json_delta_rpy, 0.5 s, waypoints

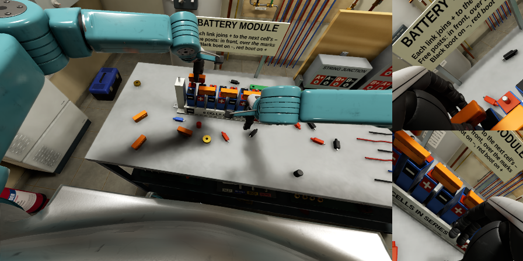R 429 -119 118, -1 0 -100, 99 -13 -1, 34, tips 15 22 124, 24 71 125, 6 72 125. L 572 66 162, 1 0 -100, -100 1 -1, 15, tips 15 -32 124, 24 -62 126, 6 -62 125. Base. Camera 118 9 539, 51 7 -86, 14 -99 0

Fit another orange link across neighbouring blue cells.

{"right": {"thumb": {"thumb_x": 0.0, "thumb_y": -0.3, "thumb_z": 0.0}, "index": {"index_x": 0.0, "index_y": -0.6, "index_z": 0.3}, "middle": {"middle_x": 0.0, "middle_y": 0.2, "middle_z": 0.1}}, "left": {"position": {"x": 0.2, "y": -1.0, "z": -20.3}, "rotation": {"roll": -0.2, "pitch": 0.0, "yaw": 0.0}, "grip": 0.00, "thumb": {"thumb_x": 2.9, "thumb_y": -22.2, "thumb_z": -8.1}, "index": {"index_x": -2.8, "index_y": 13.1, "index_z": -4.4}, "middle": {"middle_x": -0.6, "middle_y": 10.9, "middle_z": -4.9}}, "base": {"forward": 0.0, "left": -0.1, "turn_left": 0.0}}
